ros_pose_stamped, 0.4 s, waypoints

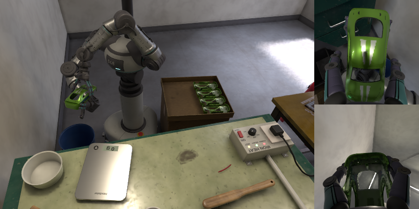R 423 15 813, 70 18 69, -25 97 0, 64, tips 0 -38 96, 8 37 97, -8 38 97. L 351 -4 822, 51 15 -85, 25 -97 -2, 83, tips 0 50 96, 8 -49 97, -8 -50 97. Camera 819 663 1491, -62 -35 -70, -52 85 3
right_pose: {position: {x: 0.4234, y: 0.0150, z: 0.8133}, orientation: {x: -0.050, y: 0.392, z: 0.117, w: 0.911}}
right_gripper: {position: 0.0640}
right_thumb: {thumb_x: 0.0000, thumb_y: -0.0379, thumb_z: 0.0961}
right_index: {index_x: 0.0076, index_y: 0.0366, index_z: 0.0971}
right_middle: {middle_x: -0.0076, middle_y: 0.0384, middle_z: 0.0967}
left_pose: {position: {x: 0.3513, y: -0.0041, z: 0.8222}, orientation: {x: -0.953, y: -0.118, z: -0.275, w: 0.045}}
left_gripper: {position: 0.0832}
left_thumb: {thumb_x: 0.0000, thumb_y: 0.0497, thumb_z: 0.0965}
left_index: {index_x: 0.0076, index_y: -0.0487, index_z: 0.0972}
left_middle: {middle_x: -0.0076, middle_y: -0.0496, middle_z: 0.0967}

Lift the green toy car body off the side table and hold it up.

right_pose: {position: {x: 0.4236, y: 0.0151, z: 0.8137}, orientation: {x: -0.050, y: 0.394, z: 0.117, w: 0.910}}
right_gripper: {position: 0.0491}
right_thumb: {thumb_x: 0.0000, thumb_y: -0.0010, thumb_z: 0.0878}
right_index: {index_x: 0.0076, index_y: 0.0070, index_z: 0.0923}
right_middle: {middle_x: -0.0076, middle_y: 0.0070, middle_z: 0.0931}
left_pose: {position: {x: 0.3496, y: -0.0045, z: 0.8258}, orientation: {x: -0.953, y: -0.118, z: -0.275, w: 0.045}}
left_thumb: {thumb_x: 0.0000, thumb_y: 0.0496, thumb_z: 0.0965}
left_index: {index_x: 0.0076, index_y: -0.0497, index_z: 0.0962}
left_middle: {middle_x: -0.0076, middle_y: -0.0498, middle_z: 0.0968}
